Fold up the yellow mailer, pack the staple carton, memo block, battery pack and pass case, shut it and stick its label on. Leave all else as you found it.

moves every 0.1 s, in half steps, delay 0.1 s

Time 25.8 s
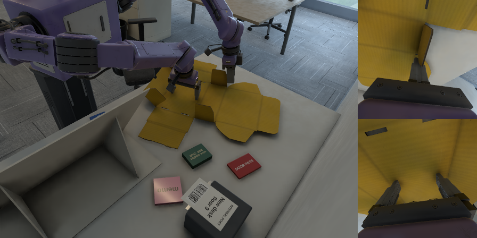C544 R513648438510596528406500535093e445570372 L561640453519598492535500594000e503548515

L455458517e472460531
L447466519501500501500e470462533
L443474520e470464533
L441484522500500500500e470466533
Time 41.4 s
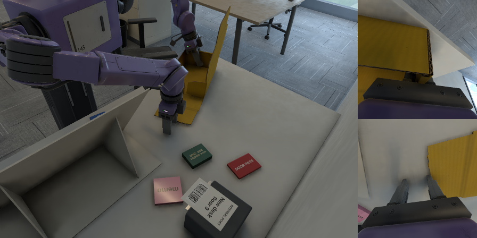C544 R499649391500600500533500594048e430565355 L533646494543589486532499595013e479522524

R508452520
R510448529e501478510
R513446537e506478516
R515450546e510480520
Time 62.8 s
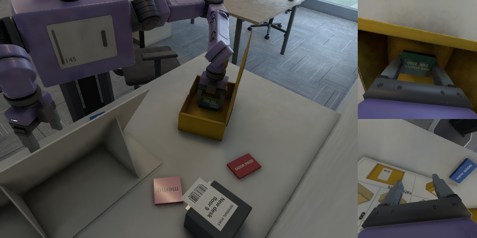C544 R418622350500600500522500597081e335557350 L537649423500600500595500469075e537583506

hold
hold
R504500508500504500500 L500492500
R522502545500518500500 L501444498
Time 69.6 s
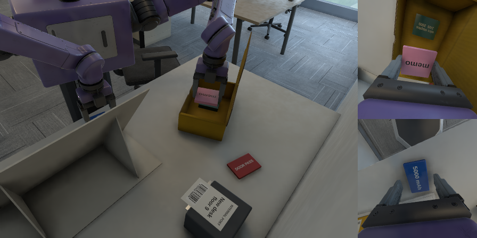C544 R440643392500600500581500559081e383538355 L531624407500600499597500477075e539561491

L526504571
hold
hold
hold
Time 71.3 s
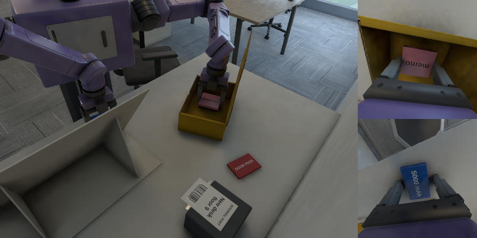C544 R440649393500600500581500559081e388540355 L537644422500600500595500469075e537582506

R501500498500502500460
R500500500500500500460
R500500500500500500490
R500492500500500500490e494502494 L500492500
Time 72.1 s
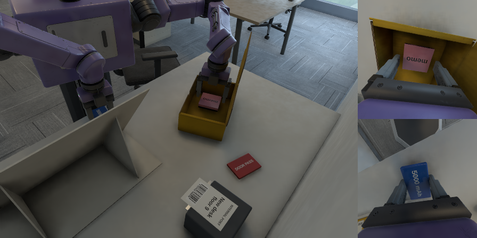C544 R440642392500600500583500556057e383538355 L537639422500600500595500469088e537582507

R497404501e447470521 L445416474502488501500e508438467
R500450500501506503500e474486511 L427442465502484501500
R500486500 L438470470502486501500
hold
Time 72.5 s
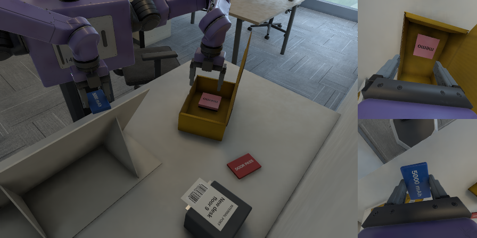C544 R440624393500600500587500549057e373532359 L527623418500600500597500476088e538573502

hold
hold
hold
hold
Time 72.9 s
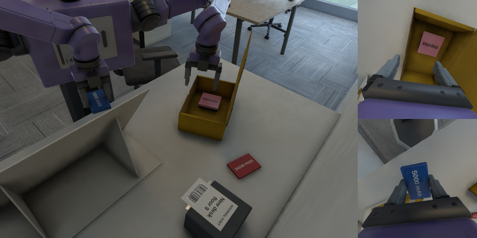C544 R440624393500600500587500549057e373532359 L525622417500600500597500478088e539569499

B501500506
B504500516
B507500529
B510500541
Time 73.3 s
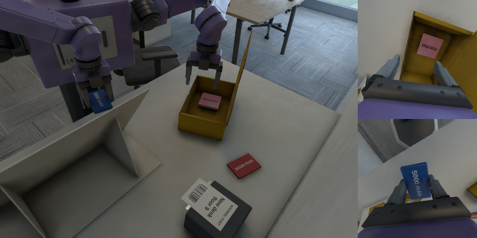C544 R442624393500600500586500551057e375532358 L526622419500600500598500480088e538569501

L502500501 B513501552
R502498501 B515501561
L501500503 B517501567
B518501573
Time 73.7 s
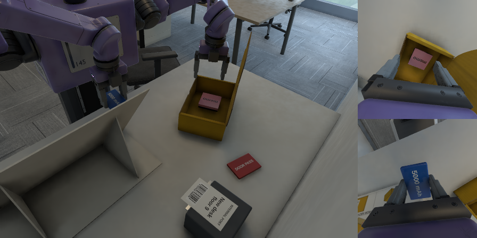C544 R455624394500600500577500564057e392532350 L534622433500600500600500496088e534569515

R502500501 B519501578
B520502581
B520502582
B520502580
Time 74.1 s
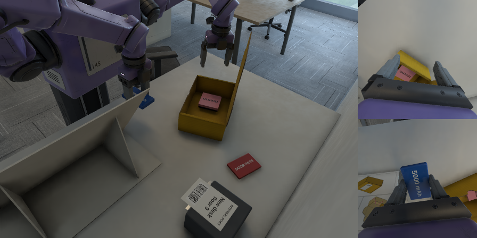C544 R474624400500600500560500580057e422532343 L541622456500600500598500519088e522570535

B519501575
B517501570
B515501565
B514501557
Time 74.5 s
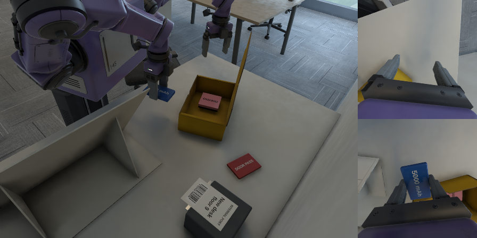C544 R488624408499600500544500590057e451532342 L543622476500600500593500537088e508570551

B512501547
R499498498 B509501536
B506501524
L498498497 B503500511
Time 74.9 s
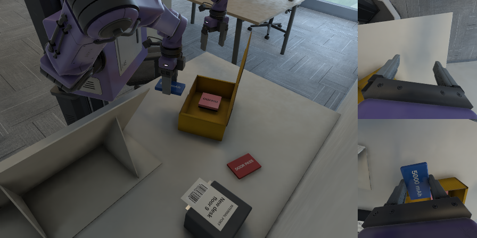C544 R498624416499600500530500595057e471532345 L542622492500600500586500551088e496570560

R496500497
hold
R499500498
hold
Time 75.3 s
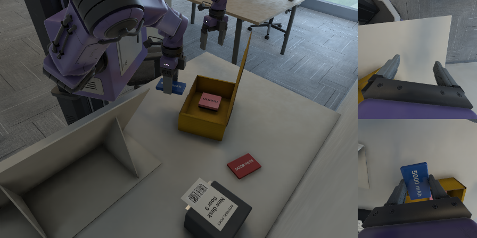C544 R498624416500600500529500596057e473532345 L542622492500600500586500552088e494569561

hold
R541500480
R585500459500502500500e512526475
R619500442e520536469
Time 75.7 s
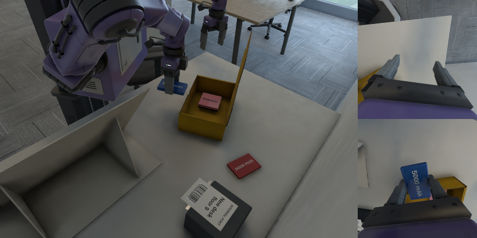C544 R499624415500600500529500596057e473532345 L542622492500600500586500552088e495569561

R628500438500504500500e522538474
R628500438e524536482
R618498441e526534488
R584498457
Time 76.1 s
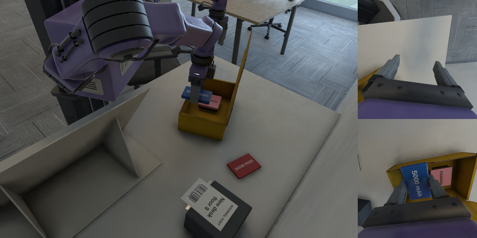C544 R520624405499600500530500595057e477539340 L542622492500600500586500552088e494569561

hold
hold
hold
hold
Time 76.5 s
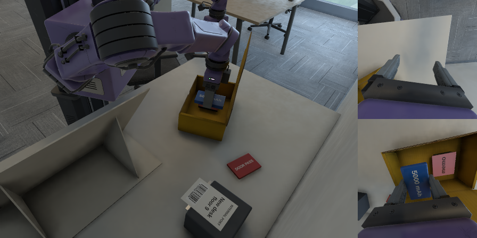C544 R531624400499600500530500595057e479542340 L542622492500600500586500552088e494569561

hold
hold
R500538500
R500578500e527528504
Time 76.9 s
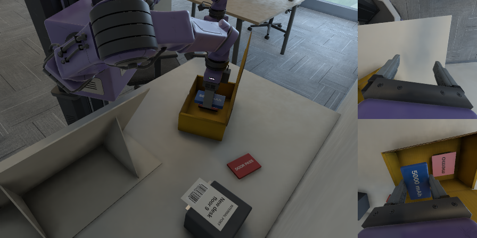C544 R531624400499600500531500595057e479541340 L542622492500600500586500552088e494569561

R498614501e540544506
R500620500e542550507
R498598501e534542504
R498564501501502497500
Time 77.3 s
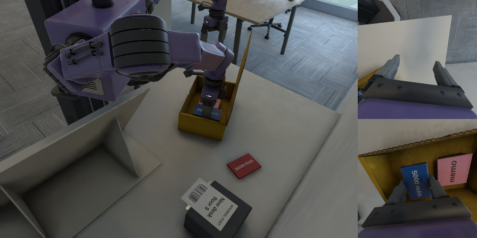C544 R531643400499600500531501595057e485548341 L542622492500600500586500552088e494569561

R498532501
hold
hold
hold
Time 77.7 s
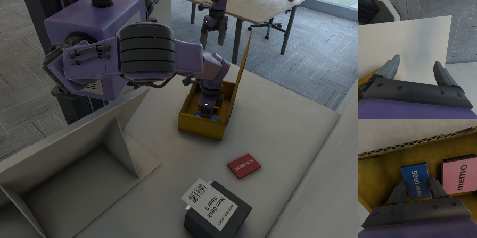C544 R531649400500600500531500595057e488551341 L542622492500600500586500552088e495569561

hold
Re499484514
Re496454543
Re491430571
Re488422591
Re485428599
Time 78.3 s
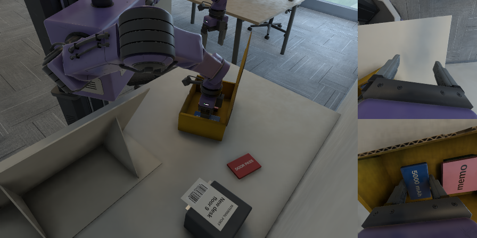C544 R531649400500600500531500595057e487545347 L542622492500600500586500552088e495569561

Re483438603
Re482450601
Re481460599
Re483470591
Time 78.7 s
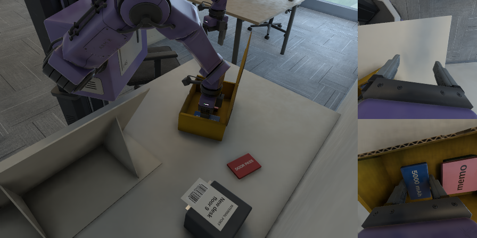C544 R530649400500600500531500595057e484533364 L542622492500600500586500552088e495569561

hold
Re495494532
hold
hold
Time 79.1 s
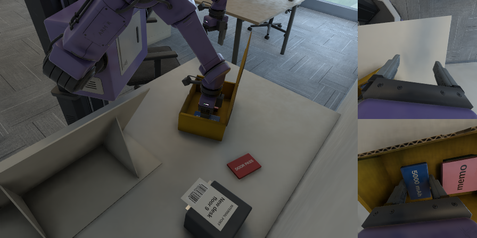C544 R531649400500600500531500595057e482529376 L542622492500600500586500552088e495569561

hold
R500500500500498500515
hold
hold
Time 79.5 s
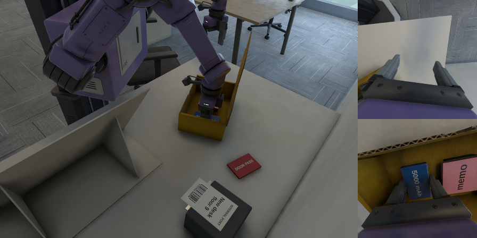C544 R531649400500600500531500595071e482529376 L542622492500600500586500552088e494569561

hold
R500492500
R500448500
R498400496
R490370478500496500500
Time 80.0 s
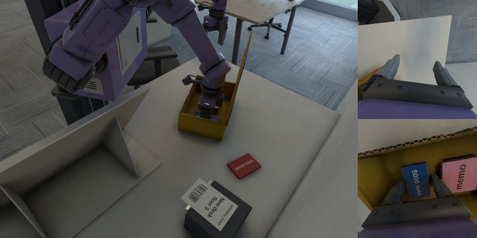C544 R531648400500600500531500595072e481528376 L542622492500600500586500552088e494569561

R476374452500490500500
R459412415501480502500
R445454386501474502500
R440486364499468503500e425496395
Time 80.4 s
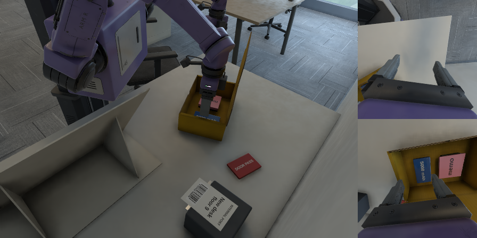C544 R529627395501600500527500596072e466519367 L542622492500600500586500552088e494569561

R447498356498466501500
R473500353498464501500
R505502354498462501500
R544502358498462501500
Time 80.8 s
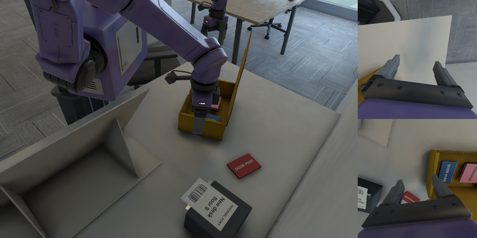C544 R519624370501600501506499600072e454520349 L542622492500600500586500552088e494569561

R572504368498464501500e530554429
R599502394498464501500e558558448
R617504427498462501500e584560470
R629506482497460499500e605554505
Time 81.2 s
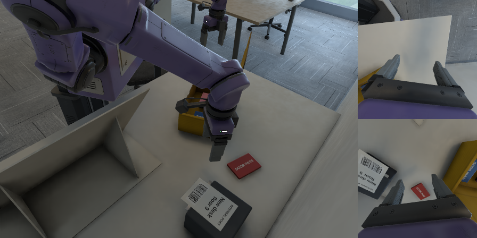C544 R527624349500600501487499599072e456528336 L542622492500600500586500552088e494569561

R628516531497460499500e611552529
R606554554499462498500e604556532
R577592549499464498500e590564524
R544602531499474498500
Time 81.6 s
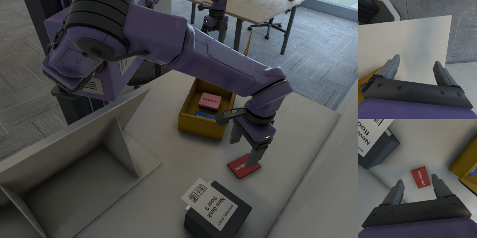C544 R550627348499600500461500592072e475538339 L542622492500600500586500552088e494569561

R521586514501482497500
R507550505
R502524504
hold
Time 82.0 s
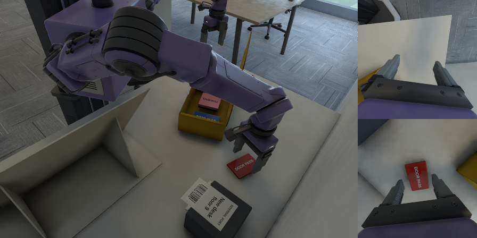C544 R556642352499600500450499587072e484546340 L542622492500600500586500552088e494569561

hold
hold
R500518500500500500512
R501534502
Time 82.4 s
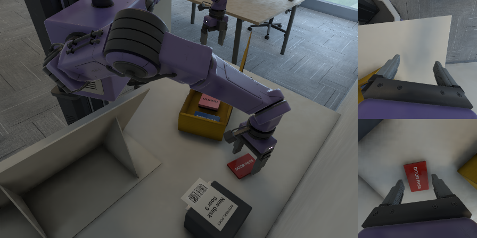C544 R556643352500600500450500586072e484547340 L542622492500600500586500552088e494569561

R499540503
R500532500
R500518500
hold
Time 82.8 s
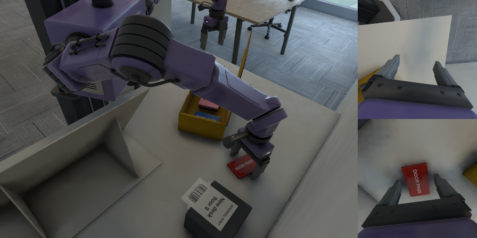C544 R556649352500600500450500586084e486549340 L542622492500600500586500552088e494569561

hold
hold
R500500500500500500460
R500498500500500500460
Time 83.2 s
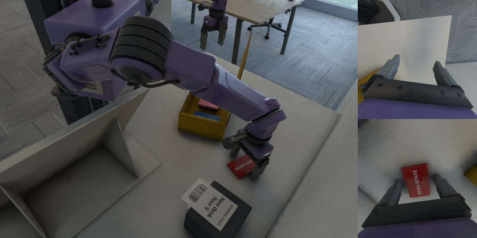C544 R556649352500600500450500586079e486549341 L542622492500600500586500552088e494569561

R500498500500500500460
R500498500500500500490
R498490501500498500490
R495444496500490500490
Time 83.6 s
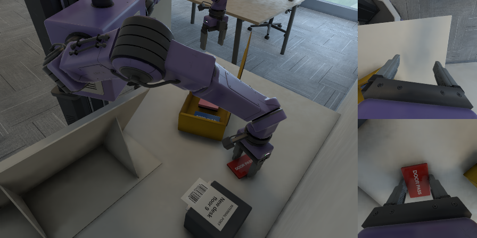C544 R556649352500600500450500586058e486549341 L542622492500600500586500552088e494569561

R485392490500482500500e452456483
R463364474500474500500e426444468
R435372456498470501500e404448452
R400414441498468501500
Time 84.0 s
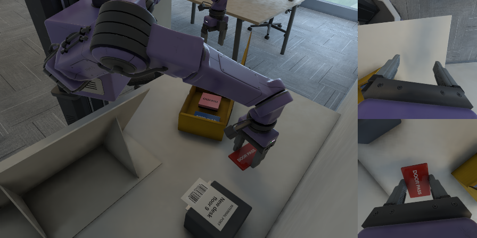C544 R553632350501600500440500580058e479543338 L542622492500600500586500552088e495569561

R372456440499468503500
R352488475501468502500
R350498522501468502500e375490454
R371500577499468503500e410488481
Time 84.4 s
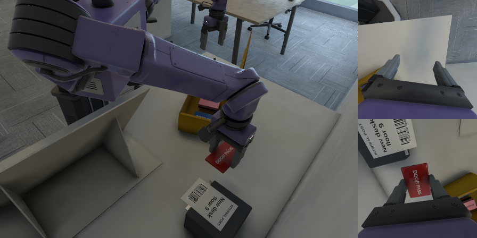C544 R532624342501600500426501568058e458537327 L542622492500600500586500552088e495569561

R404500616499466503500e457480505
R456500642500468504500e521472534
R502500654500470504500e569468556
R534502659501470502500
